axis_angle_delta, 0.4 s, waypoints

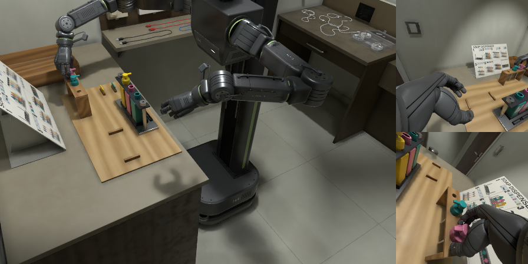R 646 -256 936, 0 0 -100, 51 86 0, 37, tips 13 14 104, 20 63 105, 5 64 105, -9 34 55, -18 33 50. L 440 296 1060, 0 -65 -76, -100 -1 0, 36, tips 12 -15 104, 20 -63 106, 5 -63 106, -9 -34 56, -18 -33 50. Base. Camera 818 1045 1698, -41 -63 -66, -86 51 4

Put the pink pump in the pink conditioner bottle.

right position: 0.0 0.0 0.0; gripper: 2.4; thumb: 0.0 0.6 0.0; index: 0.0 -0.8 0.0; middle: 0.0 -0.8 0.0; ring: 0.0 0.0 0.0; little: 0.0 0.0 0.0
left position: 0.0 0.0 0.0; thumb: 0.0 0.1 0.1; middle: 0.0 -0.1 0.0; little: 0.0 0.0 0.0
base: 0.0 0.0 0.0
